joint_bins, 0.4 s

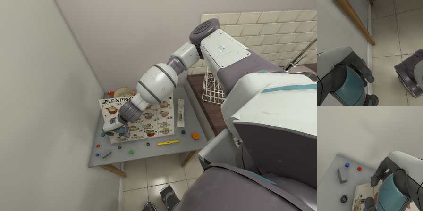R joints 99 41 -125 127 26 -40 68, 472 -8 915, 2 2 -100, 63 77 3, 16, tips 24 32 134, 26 83 136, 9 54 93. L joints -37 18 -9 114 2 -55 19, 78 221 561, -45 -1 -89, -89 0 45, 30, tips 21 -33 153, 30 -83 154, 6 -83 155. Torso joints 558. Base. Head -36 51. Camera 103 -45 1533, 51 -37 -78, -59 -81 0

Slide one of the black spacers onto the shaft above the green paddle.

103 119 130 115 103 127 135 34 128 128 128 128 128 128 128 128 128 128 128 128 128 128 128 128 64 128 128 128 128 128 128 128 128 128 128 128 128 128 128 128
